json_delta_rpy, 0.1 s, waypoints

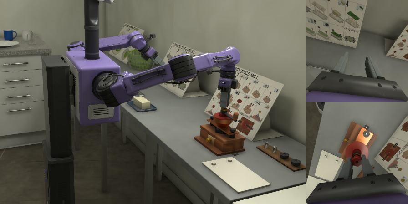R 590 -228 198, 0 0 -100, 73 68 0, 29. L 534 412 238, 73 10 -67, 14 -99 0, 52. Base. Camera -345 -1723 784, 35 88 -32, 93 -36 3

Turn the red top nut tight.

{"right": {"position": {"x": -0.8, "y": 0.4, "z": 0.1}, "rotation": {"roll": 0.0, "pitch": 0.0, "yaw": -34.0}, "grip": 0.22}, "left": {"position": {"x": -0.2, "y": 0.4, "z": 0.0}}}
